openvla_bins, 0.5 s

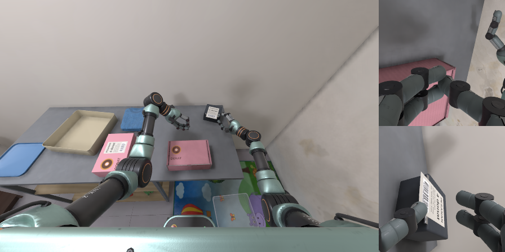R 199 -48 810, -56 -50 66, 11 -84 -54, 30, tips 0 -24 146, 12 23 147, -12 23 147. L -13 0 724, 67 49 56, 74 -49 -46, 0, tips 0 5 145, 12 -4 147, -12 -4 146. Base. Head 0 50. Camera 714, 1 -64 -77

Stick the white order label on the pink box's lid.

129 131 132 128 128 128 60 128 128 128 128 128 128 128 128 128 128 131 132 128 128 128 0 128 128 128 128 128 128 128 128 128 128 128 128 128 128
